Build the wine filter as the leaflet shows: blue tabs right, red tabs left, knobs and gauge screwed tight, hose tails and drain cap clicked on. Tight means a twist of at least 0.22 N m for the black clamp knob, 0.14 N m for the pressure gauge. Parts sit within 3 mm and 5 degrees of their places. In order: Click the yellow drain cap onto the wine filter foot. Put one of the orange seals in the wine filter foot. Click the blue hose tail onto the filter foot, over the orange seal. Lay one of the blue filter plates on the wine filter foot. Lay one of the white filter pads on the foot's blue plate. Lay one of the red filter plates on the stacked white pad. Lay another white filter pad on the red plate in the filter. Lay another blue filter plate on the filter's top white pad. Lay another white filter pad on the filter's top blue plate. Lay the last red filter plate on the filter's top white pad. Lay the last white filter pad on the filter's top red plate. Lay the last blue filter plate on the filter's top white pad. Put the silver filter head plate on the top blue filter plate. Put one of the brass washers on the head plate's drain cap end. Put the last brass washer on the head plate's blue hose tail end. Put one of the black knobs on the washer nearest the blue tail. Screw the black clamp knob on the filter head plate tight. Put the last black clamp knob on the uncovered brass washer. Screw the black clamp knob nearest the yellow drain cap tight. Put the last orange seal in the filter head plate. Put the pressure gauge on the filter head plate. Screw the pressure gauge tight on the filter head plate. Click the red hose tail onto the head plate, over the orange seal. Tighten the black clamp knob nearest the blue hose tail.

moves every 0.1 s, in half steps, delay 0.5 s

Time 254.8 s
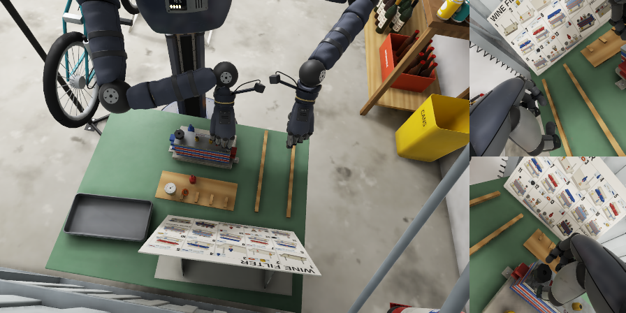C564 R509703364500600500502500400025t515519625i515575625m506544574r490540566l479539560e429667376 L559699366500600500513500599017t517476606i517431607m506457574r491460566l478461559e609633455

R401502468500482500500e376478513 L499494502
R400502470500480500500e377470521 L497488500
R401502471502480501500 L491476495
R401502468500482500500 L482464490
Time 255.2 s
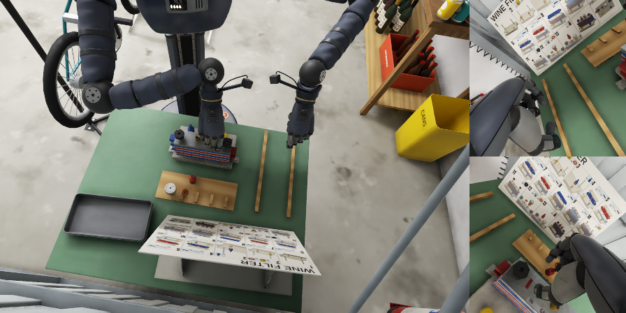C564 R496698359500600500511500401026t515519625i515575625m506544574r490540566l479539560e411664373 L559700366500600500513500599017t517476606i517431607m506457574r491460566l478461559e609633455

R401504468500482500500 L468462486500498500500
R400502470500482500500 L452466480500496500500
R400502470500480500500 L440478472500494500500
R399502467500480500500 L429490466500494500500
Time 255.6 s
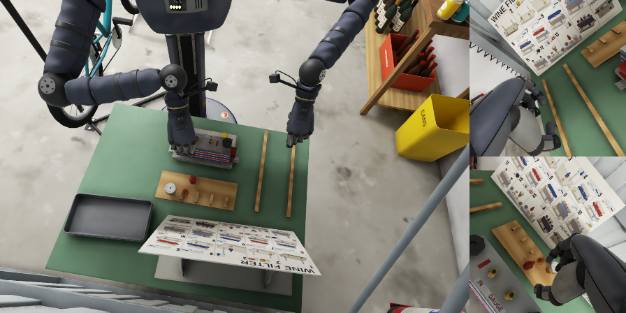C564 R475698353500600499525499403026t515519625i515575625m506544574r490540566l479539560e384658377 L559698366500600500513500599017t517476606i517431607m506457574r491460566l478461559e609633454

R402502467501482498500e427442558 L422498462500492500500
R408502469501484498500 L416506463500492500500e457522411
R421502475500486500500 L415510461498492499500e450520410
R445502482500490500500 L415510461498492499500
